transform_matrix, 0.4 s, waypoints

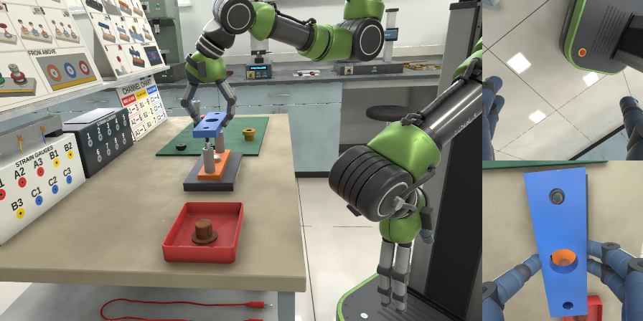R 539 -320 936, -2 1 -100, -77 64 3, 44, tips 0 -30 144, 12 31 146, -12 31 146. L 419 115 740, -30 7 -95, -94 -19 28, 126, tips 0 75 145, 12 -74 147, -12 -74 147. Base. Camera 884 341 1114, -50 -79 -36, -83 55 -5
right matrix: -0.641 -0.767 -0.024 0.539 -0.767 0.641 0.012 -0.320 0.006 0.026 -1.000 0.936; gripper: 0.044; thumb: 0.000 -0.030 0.144; index: 0.012 0.031 0.146; middle: -0.012 0.031 0.146
left matrix: 0.162 -0.941 -0.298 0.419 -0.979 -0.192 0.072 0.115 -0.125 0.280 -0.952 0.740; gripper: 0.126; thumb: 0.000 0.075 0.145; index: 0.012 -0.074 0.147; middle: -0.012 -0.074 0.147
base: 0.000 0.000 0.000

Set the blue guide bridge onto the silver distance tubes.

right matrix: -0.641 -0.767 -0.020 0.539 -0.767 0.641 0.009 -0.320 0.006 0.022 -1.000 0.912; gripper: 0.029; thumb: 0.000 -0.004 0.135; index: 0.012 0.009 0.140; middle: -0.012 0.009 0.140
left matrix: 0.162 -0.941 -0.298 0.418 -0.979 -0.191 0.071 0.115 -0.124 0.280 -0.952 0.741
